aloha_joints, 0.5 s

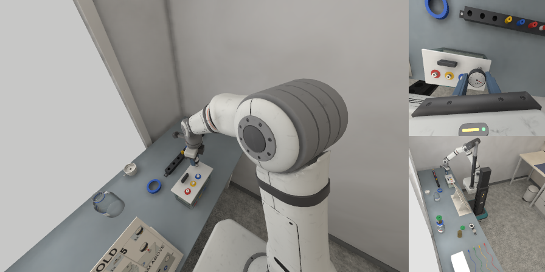R joints -62 25 109 0 46 -44, 292 439 186, 0 1 -100, 96 27 0, 39. Torso joints 523. Base. Head 33 46. Camera -8 193 755, 58 37 -72, 54 -84 0
[-1.085, 0.436, 1.904, 0.005, 0.795, -0.760, 0.36, 0.523, 0.000, 0.000, 0.000, 0.567, 0.804]

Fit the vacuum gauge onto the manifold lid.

[-1.066, 0.463, 1.913, -0.009, 0.760, -0.781, 0.33, 0.523, 0.000, 0.000, 0.000, 0.567, 0.804]
